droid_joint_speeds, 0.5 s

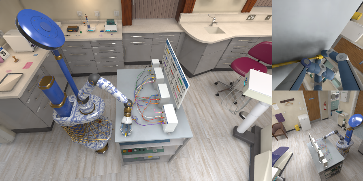R joints 12 27 -12 102 -51 53 109, 459 -342 906, -11 -70 -70, -10 -70 71, 27, tips 0 29 102, 15 11 147, -15 10 146. Torso joints 411. Base. Camera 496 -793 1968, 6 65 -75, 100 -7 2

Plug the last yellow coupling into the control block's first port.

[0.00, 0.00, 0.00, 0.00, 0.00, 0.00, 0.00, 0.96, 0.000, 0.000, 0.000, -0.027, -0.017, -0.013, 0.026, -0.017, -0.012, 0.000, 0.000, 0.000, 0.000]
